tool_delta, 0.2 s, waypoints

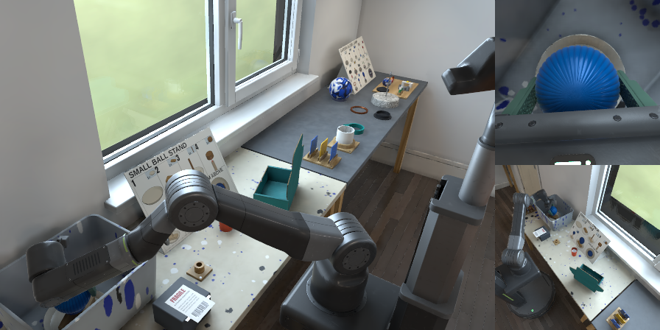R -449 880 753, -7 92 39, 98 0 18, 99. Base. Camera 976, 1 52 85, 100 -2 0

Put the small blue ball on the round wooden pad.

R502502500500500500496 B500500500
